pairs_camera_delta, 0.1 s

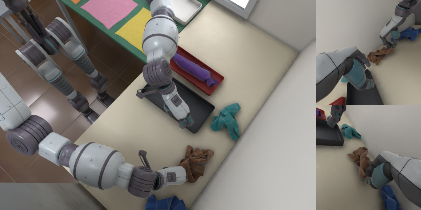R 67 304 947, 2 33 94, 100 -6 0, 0, tips 22 51 151, 30 70 154, 6 67 152. L 82 60 948, 7 42 90, -72 -61 34, 49, tips 21 -23 153, 30 -93 155, 6 -93 154. Base. Camera 1047, 0 -34 -94

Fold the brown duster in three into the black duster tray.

R: position x=-9 y=-6 z=-14 rotation rx=-0.3 ry=+1.7 rz=+2.0 thumb thumb_x=+1 thumb_y=+11 thumb_z=-4 index index_x=-1 index_y=-11 index_z=-4 middle middle_x=+0 middle_y=-2 middle_z=-1 | L: position x=+0 y=+0 z=+1 grip=+1 thumb thumb_x=+0 thumb_y=+0 thumb_z=+0 index index_x=+0 index_y=+0 index_z=+0 middle middle_x=+0 middle_y=+0 middle_z=+0 | base forward=+0 left=+0 turn_left=+0.0
